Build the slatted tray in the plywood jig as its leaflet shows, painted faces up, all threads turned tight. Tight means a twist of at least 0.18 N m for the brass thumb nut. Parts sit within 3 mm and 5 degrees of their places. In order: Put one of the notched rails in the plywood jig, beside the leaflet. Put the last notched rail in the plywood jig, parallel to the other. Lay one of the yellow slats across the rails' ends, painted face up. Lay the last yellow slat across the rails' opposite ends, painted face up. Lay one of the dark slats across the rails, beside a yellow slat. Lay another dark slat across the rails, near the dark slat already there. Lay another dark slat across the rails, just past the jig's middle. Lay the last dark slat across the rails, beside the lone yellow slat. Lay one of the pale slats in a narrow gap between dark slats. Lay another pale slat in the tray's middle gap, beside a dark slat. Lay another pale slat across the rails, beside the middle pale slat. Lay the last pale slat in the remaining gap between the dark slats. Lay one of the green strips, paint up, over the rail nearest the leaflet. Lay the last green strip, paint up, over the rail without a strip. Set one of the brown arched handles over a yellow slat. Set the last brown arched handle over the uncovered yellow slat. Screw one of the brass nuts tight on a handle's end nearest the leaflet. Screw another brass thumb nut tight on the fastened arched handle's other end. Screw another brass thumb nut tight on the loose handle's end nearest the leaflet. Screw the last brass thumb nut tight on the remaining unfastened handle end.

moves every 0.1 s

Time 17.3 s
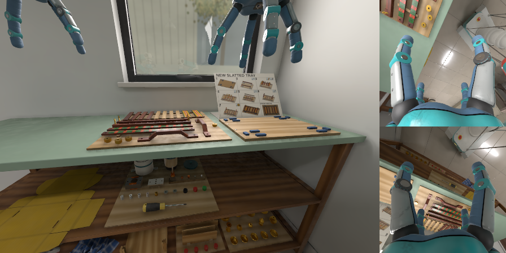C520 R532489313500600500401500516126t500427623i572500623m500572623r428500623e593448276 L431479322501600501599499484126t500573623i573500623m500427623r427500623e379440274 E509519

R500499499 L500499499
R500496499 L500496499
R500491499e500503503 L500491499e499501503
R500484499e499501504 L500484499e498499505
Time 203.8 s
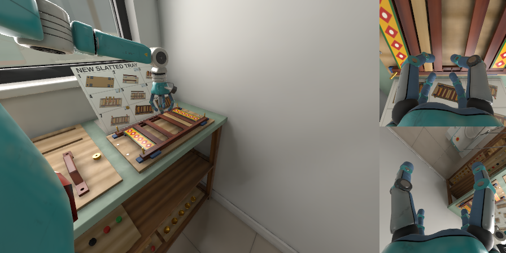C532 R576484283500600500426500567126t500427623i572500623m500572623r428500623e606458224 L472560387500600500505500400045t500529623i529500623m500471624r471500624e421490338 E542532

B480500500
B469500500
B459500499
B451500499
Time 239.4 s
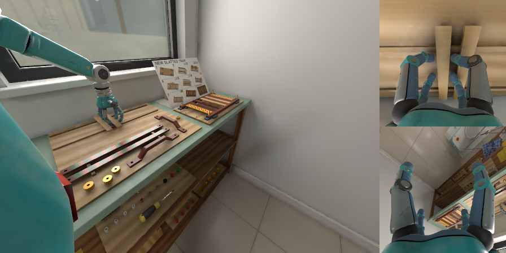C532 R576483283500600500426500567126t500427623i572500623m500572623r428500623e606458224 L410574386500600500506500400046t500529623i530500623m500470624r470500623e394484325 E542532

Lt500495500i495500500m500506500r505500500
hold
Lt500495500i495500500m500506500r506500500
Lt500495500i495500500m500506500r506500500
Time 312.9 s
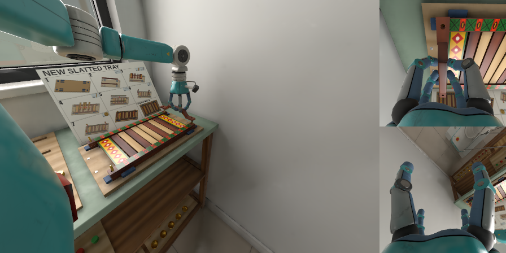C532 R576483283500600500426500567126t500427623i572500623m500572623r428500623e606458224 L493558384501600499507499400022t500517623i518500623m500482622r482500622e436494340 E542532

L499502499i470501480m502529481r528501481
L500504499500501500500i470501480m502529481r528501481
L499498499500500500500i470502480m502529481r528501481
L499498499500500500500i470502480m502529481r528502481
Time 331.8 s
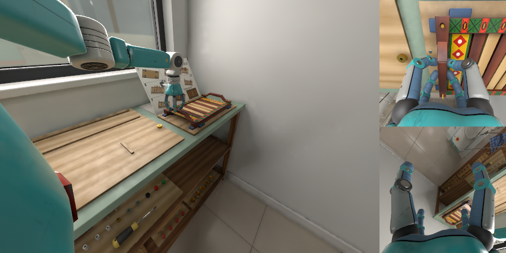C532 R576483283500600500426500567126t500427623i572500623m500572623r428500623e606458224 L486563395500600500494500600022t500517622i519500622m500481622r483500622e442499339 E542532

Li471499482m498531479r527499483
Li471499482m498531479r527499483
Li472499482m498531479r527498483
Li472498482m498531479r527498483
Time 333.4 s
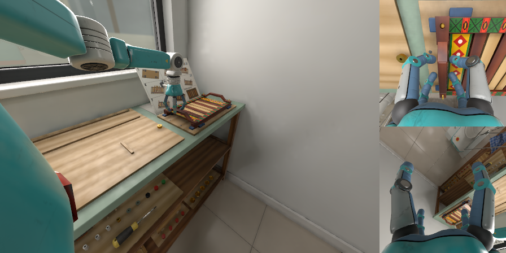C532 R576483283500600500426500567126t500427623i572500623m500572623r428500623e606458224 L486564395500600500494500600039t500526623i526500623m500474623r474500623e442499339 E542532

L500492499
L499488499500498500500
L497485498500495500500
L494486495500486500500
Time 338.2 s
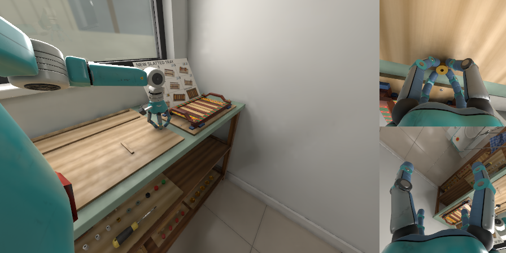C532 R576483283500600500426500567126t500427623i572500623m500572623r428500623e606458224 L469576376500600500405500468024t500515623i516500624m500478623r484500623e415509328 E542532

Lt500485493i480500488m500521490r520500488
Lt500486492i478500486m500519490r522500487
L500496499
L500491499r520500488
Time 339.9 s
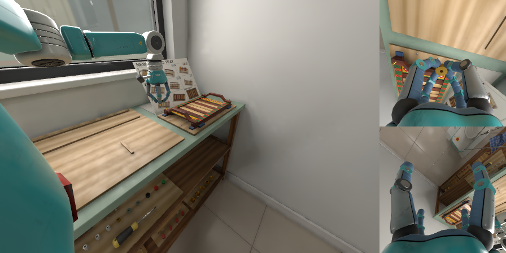C532 R576483283500600500426500567126t500427623i572500623m500572623r428500623e606458224 L470548384500600500405500468017t500512621i515500622m500481621r485500622e416496334 E542532

B502500500
B508500500
B518500500
B528500500
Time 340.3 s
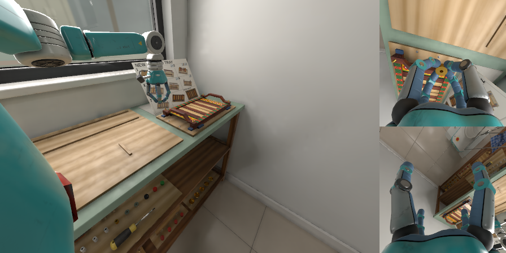C532 R576483283501600500426500567126t500427623i572500623m500572623r428500623e606458224 L470548384500600500405500468017t500512621i515500622m500481621r485500622e417496335 E542532

B537500500
B545500500
B553500500
B559500500
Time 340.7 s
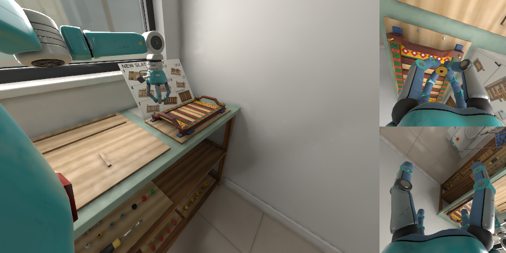C532 R576483283501600500426500567126t500427623i572500623m500572623r428500623e606458224 L470548384500600500405500468017t500512621i515500622m500481621r485500622e417496335 E542532

B564500501
Li480499489m500519490r520499488 B568500501
B569500501
Li480499489r520499488 B570500501
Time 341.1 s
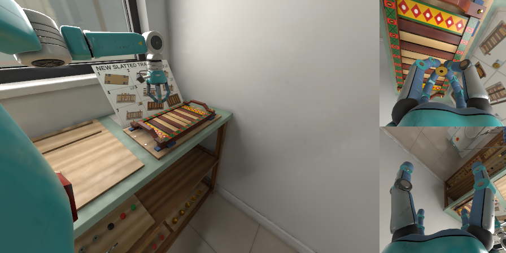C532 R576483283500600500426500567126t500427623i572500623m500572623r428500623e606458224 L470548384500600500405500468017t500512621i515500622m500482621r485500622e416496334 E542532

Li480499488r520499488 B568500501
Li480499488r520499488 B566500501
Li480499488r520499488 B562500501
Li480499488r520499488 B556500501
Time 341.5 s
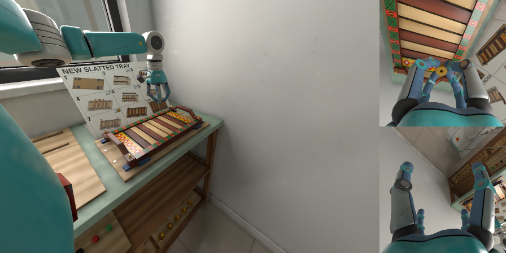C532 R576483283500600500426500567126t500427623i572500623m500572623r428500623e605458224 L470548384500600500405500468017t500512621i515500622m500482621r485500622e416496334 E542532

Li480499488r520499488 B548500501
Li480499488r520499488 B540500501
Li480499488r520499488 B532500500
Li480499488r520499488 B523500500
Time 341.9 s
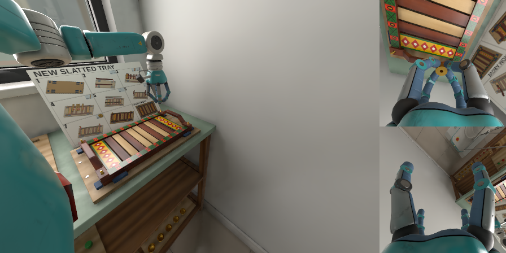C532 R576483283500600500426500567126t500427623i572500623m500572623r428500623e606458224 L470548384500600500405500468017t500512621i515500622m500482621r485500622e416496334 E542532

Li480498488r520498488 B513500500
Li480498488r520498488
Li480498488r520498488
Li480498488r520498488
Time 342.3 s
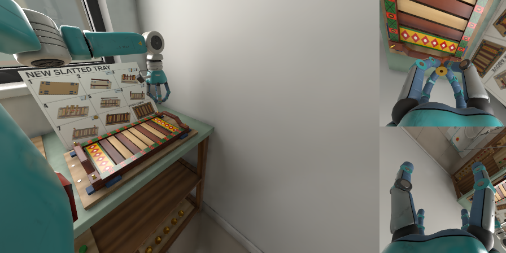C532 R576483283500600500426500567126t500427623i572500623m500572623r428500623e606458224 L470548384500600500405500468017t500512621i515500622m500482621r485500622e416496334 E542532

Li480498488r520498488
Li480498488r520498488
Li480498488r520498488
Li480498488r520498488
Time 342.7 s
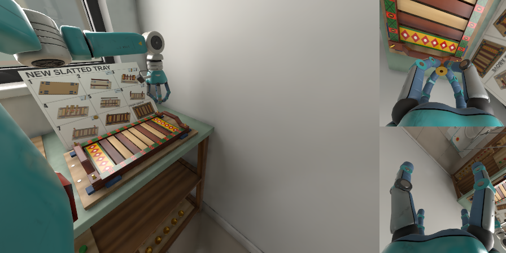C532 R576483283500600500426500567126t500427623i572500623m500572623r428500623e606458224 L470548384500600500405500468017t500512621i515500622m500482621r485500622e416496334 E542532

Li480498488m500519489r520498488
Li480498488r520498488
Li480498489r520498489
L498500501500499500500i480498489r520498489
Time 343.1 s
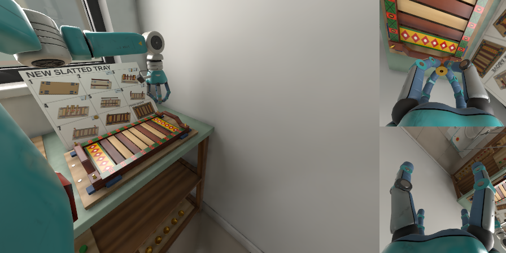C532 R576483283500600500426500567126t500427623i572500623m500572623r428500623e606458224 L470548384500600500405500468017t500512622i515500622m500482621r485500622e416496334 E542532

L496502504500497500500i480498489r520498489
L494507510500494500500t500488493i480498489r520498488
L490513518500490500500i480498489r520498488
L487518522501488500500i480498489r520498488
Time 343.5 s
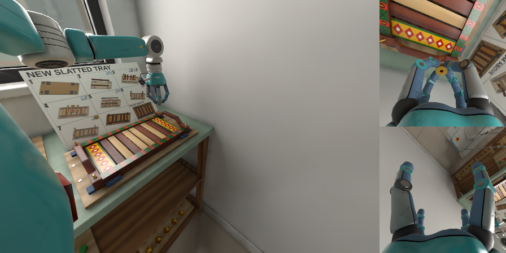C532 R576483283500600500426500567126t500427623i572500623m500572623r428500623e606458224 L468551387500600500407500462017t500512622i515500622m500482621r485500622e418497335 E542532

L486520522501488500500i480498489r520498489
L489518518500490500500i480498488r520498488
L494514510500494500500i480498488r520498488
L498507504i480498489r520498489
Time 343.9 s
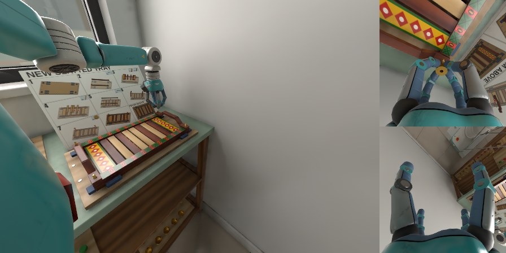C532 R576483283500600500426500567126t500427623i572500623m500572623r428500623e606458224 L463559396500600499415500448017t500512622i515500622m500482621r485500622e424500335 E542532

L499502500i480498489r520498489
Li480498489r520498488
Li480498489r520498488
Li480498489r520498488
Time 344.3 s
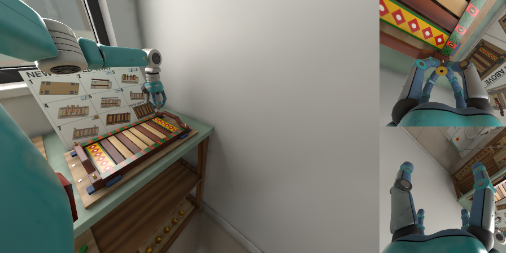C532 R576483283500600500426500567126t500427623i572500623m500572623r428500623e606458224 L463561397500600500415500447017t500512622i515500622m500482621r485500622e424500335 E542532

Li480498489r520498489
Li480498488r520498488
L499500500i480498488r520498488
L499503501i480498489r520498489
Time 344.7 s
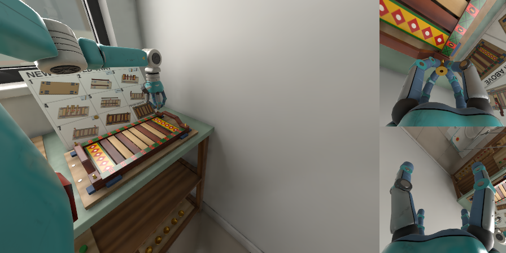C532 R576483283500600500426500567126t500427623i572500623m500572623r428500623e606458224 L463561397500600500415500447017t500512622i515500622m500482621r485500622e424500335 E542532

L500504501i481498489r520498488
L501504501i481498489r520498488
L501503501i480498489r520498488
L500501500i480498489r520498488
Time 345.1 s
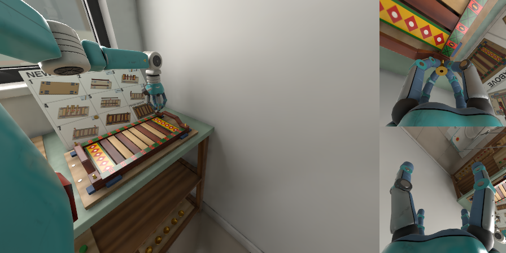C532 R576483283500600500426500567126t500427623i572500623m500572623r428500623e606458224 L463563398500600500415500447017t500512622i515500622m500482621r485500622e426501336 E542532

L498499499i481498489r520498488
Li480498489r520498488
L498499498i480498489r520498489
L500499498i480498489r520498489
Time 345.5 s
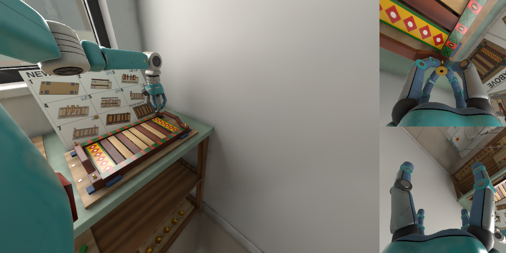C532 R576483283500600500426500567126t500427623i572500623m500572623r428500623e606458224 L463563397500600500415500447017t500512622i515500622m500482621r485500622e425501335 E542532

L501499498i480498489r520498488
Li481498489r520498488
L501499499i481498489r520498488
L500499500i480498489r520498488
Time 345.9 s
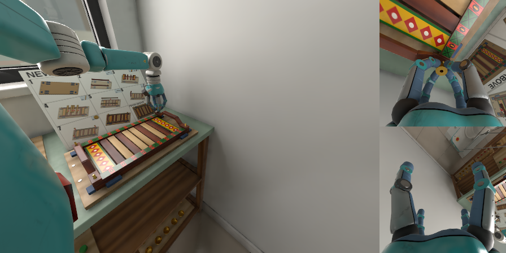C532 R576483283500600500426500567126t500427623i572500623m500572623r428500623e606458224 L463564397500600500415500447017t500512622i515500622m500482621r485500622e425501335 E542532

L500499501i480498489r520498488
L499500500i480497489r520498488
L498501499i480497489r520498489
L498503499i481497489r519497489
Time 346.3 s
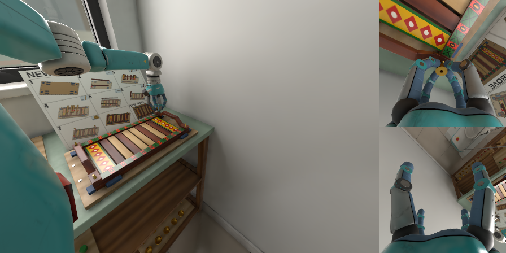C532 R576483283500600500426500567126t500427623i572500623m500572623r428500623e606458224 L463564397500600500415500447017t500512621i515500622m500482621r485500622e426501335 E542532

L498504499i480497489r519497489
L499504499i480497489r519497489
Li481497489r519497489
Li481497489r519497489
